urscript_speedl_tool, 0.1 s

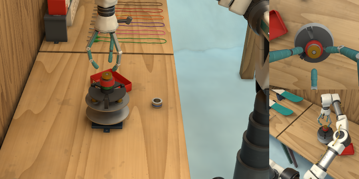R -84 828 1428, 0 100 0, -26 0 -96, 60, tips 0 -36 199, 32 18 200, -32 18 200. Camera 1082, 1 55 84, 100 -2 0

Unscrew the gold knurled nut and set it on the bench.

speedl(in_tool([-0.001, -0.001, 0.016, -0.01, 0.01, 0.13]), a=5)
rq_move(172)
set_thumb([0.000, 0.023, 0.004])
set_index([-0.024, -0.015, 0.008])
set_middle([0.024, -0.015, 0.008])
